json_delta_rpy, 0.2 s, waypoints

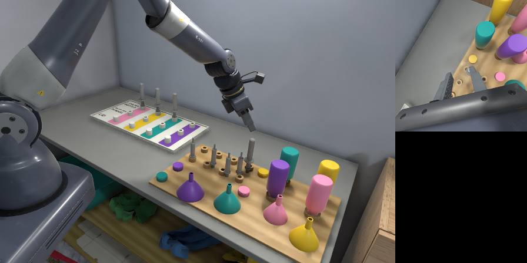R 459 -470 945, 18 -47 -87, -94 -35 0, 37. Base. Camera -334 -432 1326, 87 14 -47, 18 -98 4

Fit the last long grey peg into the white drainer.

{"arm": {"position": {"x": -13.9, "y": -14.8, "z": -10.5}, "rotation": {"roll": -0.4, "pitch": 0.3, "yaw": -1.7}}}
